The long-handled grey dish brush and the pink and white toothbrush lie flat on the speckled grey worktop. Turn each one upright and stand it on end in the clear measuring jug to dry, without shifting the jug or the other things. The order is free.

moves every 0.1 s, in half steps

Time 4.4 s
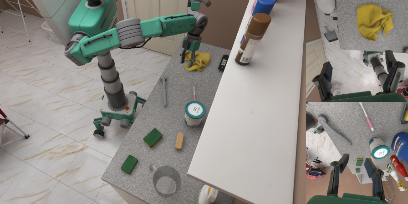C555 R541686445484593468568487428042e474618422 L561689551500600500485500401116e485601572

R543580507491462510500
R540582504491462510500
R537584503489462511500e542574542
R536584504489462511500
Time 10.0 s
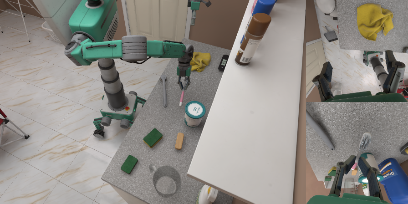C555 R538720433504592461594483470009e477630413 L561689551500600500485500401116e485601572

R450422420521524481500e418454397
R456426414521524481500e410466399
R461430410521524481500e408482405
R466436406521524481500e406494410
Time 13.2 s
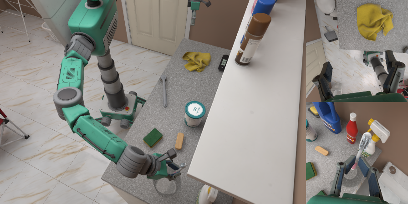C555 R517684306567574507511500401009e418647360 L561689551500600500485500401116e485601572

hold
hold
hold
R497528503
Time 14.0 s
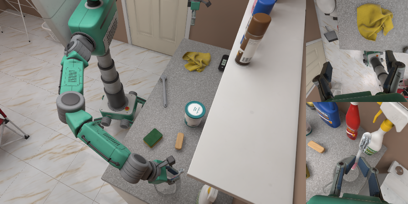C555 R518704306567574507511500401009e417653359 L561689551500600500485500401116e485601572

R497602503
R496588506
R496572506
R496548506
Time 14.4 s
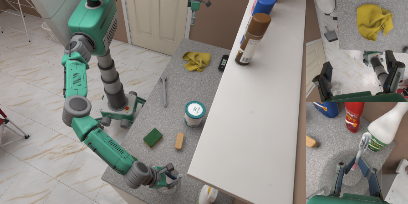C555 R518722306567574507511500401009e420659359 L561689551500600500485500401116e485601572

R496528506
R498508505
R495504504498500501512
hold
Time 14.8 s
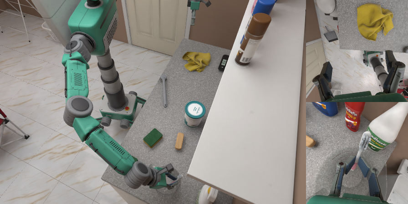C555 R518724306568573507511499401009e421661359 L561689551500600500485500401116e485601572

R494504502501500502500
hold
hold
hold
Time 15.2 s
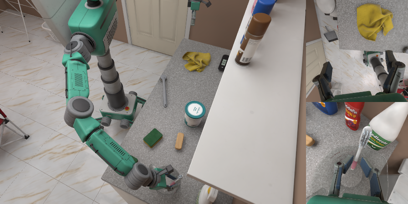C555 R518725305567574507511500401022e421662359 L561689551500600500485500401116e485601572

hold
hold
hold
R496494506
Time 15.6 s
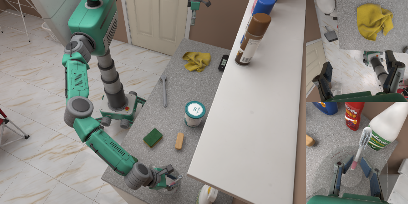C555 R518725306567574507511500401022e421661359 L561689551500600500485500401116e485601572

hold
R493490505
R477472502e481502496
R458450503
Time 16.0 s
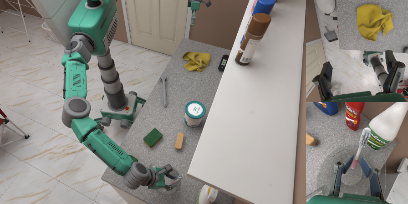C555 R515722305567574507511500401022e419661358 L561689551500600500485500401116e485601572

R441434514
R439428536499498503500
R454444571492488507500
R474462600484478515500
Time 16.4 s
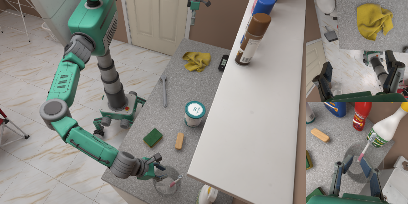C555 R505711314565576507515496401022e400661356 L561689551500600500485500401116e485601572

R489478618479474519500
R496486619479472519532
R497492621479472519500
R499494620480472520500
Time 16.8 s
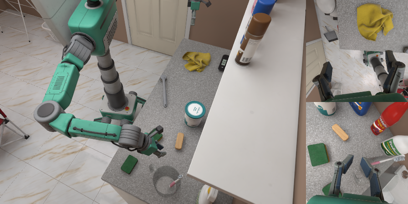C555 R505709338553585505534484407024e393665357 L561689551500600500485500401116e485601572

R501496620480472520500
R503498619482472520500
R503502619481472518500
R504504618479472519500
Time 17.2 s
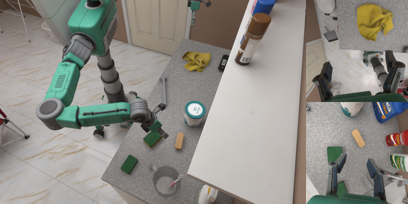C555 R506709361541591502554478419054e397660356 L561689551500600500485500401116e485601572

R504504618479472519500
R504504618479472519500e569454508
R504508616481474518500
R505510614481474518500
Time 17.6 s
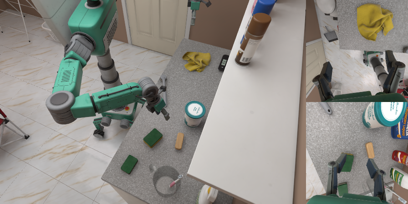C555 R507711385529596494571475434054e410651358 L561689551500600500485500401116e485601572

R505508614481474518500
R506510616479472519500
R506512616479472519500e611450550
R505514614479474519500e615458559
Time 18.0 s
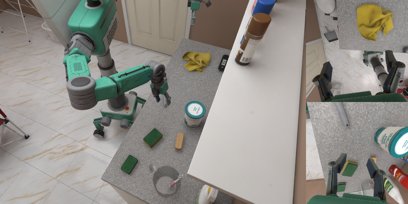C555 R509714408518597484585477453054e431639366 L561689551500600500485500401116e485601572

R505516614481474518500e614464570
R505516614481474518500e615468582
R504520612481474518500e613478594
R504522612481472518500e609490602
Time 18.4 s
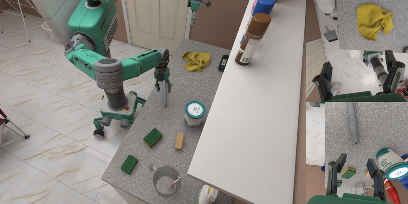C555 R510719431509596472595483473054e455632382 L561689551500600500485500401116e485601572

R504526612479472519500e604498610
R504528610479474519500e596508617
R502532606480474516500e586518619
R500534601482476515500e571524614
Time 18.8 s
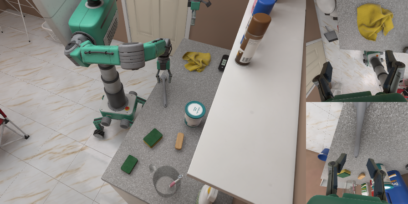C555 R511726453503592460600493493054e475632406 L561689551500600500485500401116e485601572

R499532586484478515500e558532602
R497528565487482511500
R496516536
R496504512498496501500
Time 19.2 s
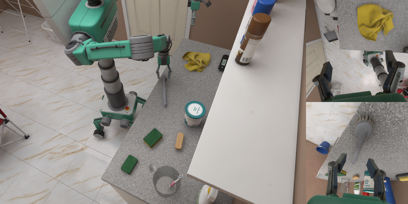C555 R511731464502588453600500503054e483637423 L561689551500600500485500401116e485601572

hold
hold
hold
hold
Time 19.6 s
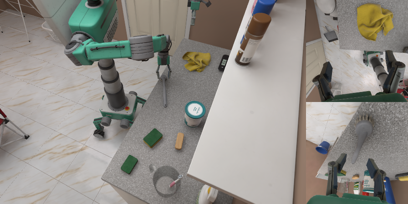C555 R511731464502588453600500504054e483637423 L561689551500600500485500401116e485601572

R499498498
R500498494
hold
hold
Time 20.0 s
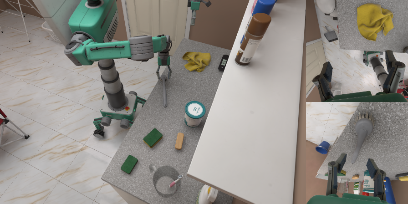C555 R511731463502588453600500504054e483637422 L561689551500600500485500401116e485601572

hold
R500522504500502500500
R500546506
R500556506500502500500e517546517
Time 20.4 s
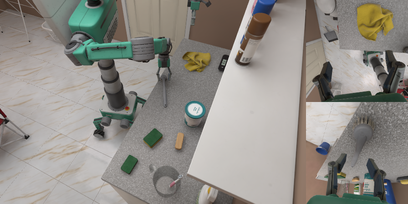C555 R512737464501588453600500503054e485640424 L561689551500600500485500401116e485601572

R501548504500502500500e513540512
R499536503e510532509
R496524501e507522506
hold
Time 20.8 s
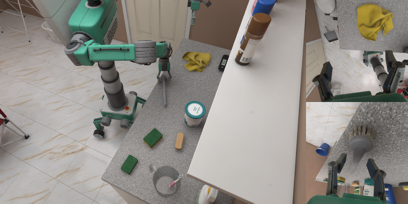C555 R512745464501588453600500502054e487646426 L561689551500600500485500401116e485601572

R497502499
hold
R497498499500500500460
R498496501500500500460
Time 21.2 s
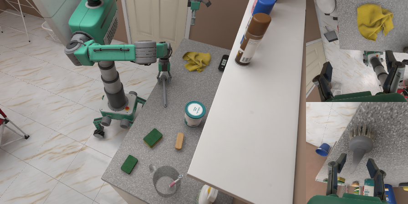C555 R512745464501588453600500502054e487646426 L561689551500600500485500401116e485601572

R498496501500500500460
hold
R497498499500500500460
R497498499499500498469
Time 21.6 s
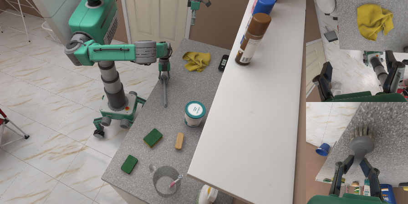C555 R512745464501588453600500502017e487646426 L561689551500600500485500401116e485601572

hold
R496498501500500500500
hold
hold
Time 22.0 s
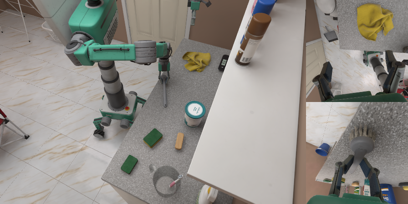C555 R512745464501588453600500502017e487646426 L561689551500600500485500401116e485601572

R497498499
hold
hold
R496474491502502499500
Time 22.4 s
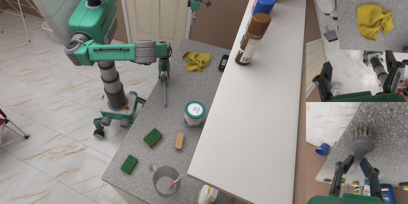C555 R512744464501588453600500502017e487646426 L561689551500600500485500401116e485601572

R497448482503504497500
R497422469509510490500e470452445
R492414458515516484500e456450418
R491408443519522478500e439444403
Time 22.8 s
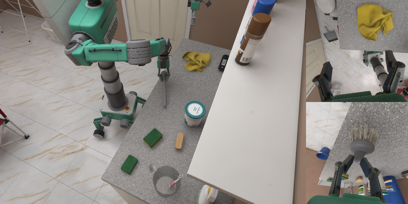C555 R511729457505592460599492493019e481637415 L561689551500600500485500401116e485601572

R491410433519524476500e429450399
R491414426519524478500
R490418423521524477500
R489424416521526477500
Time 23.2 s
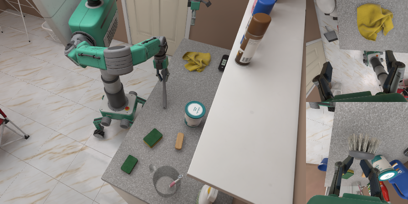C555 R510712442515595472594477474019e463627394 L561689551500600500485500401116e485601572

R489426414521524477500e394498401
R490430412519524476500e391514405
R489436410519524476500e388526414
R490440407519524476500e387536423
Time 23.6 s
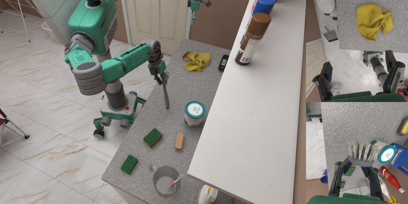C555 R508699423528595483583468455018e440628374 L561689551500600500485500401116e485601572

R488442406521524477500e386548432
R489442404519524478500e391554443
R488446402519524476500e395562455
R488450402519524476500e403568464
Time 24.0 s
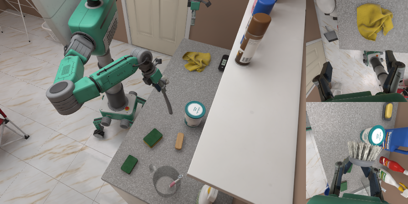C555 R506689403541591491568463437018e416640361 L561689551500600500485500401116e485601572

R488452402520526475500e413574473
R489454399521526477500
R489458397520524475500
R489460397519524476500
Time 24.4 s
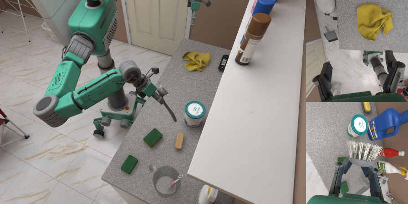C555 R504680381555583496549464421018e398656357 L561689551500600500485500401116e485601572

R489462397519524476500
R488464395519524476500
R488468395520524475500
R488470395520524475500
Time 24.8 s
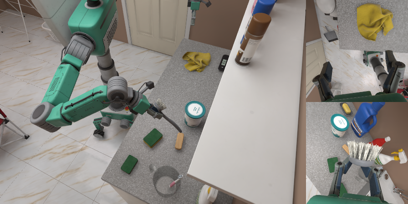C555 R501674359568573498529470409018e388668357 L561689551500600500485500401116e485601572

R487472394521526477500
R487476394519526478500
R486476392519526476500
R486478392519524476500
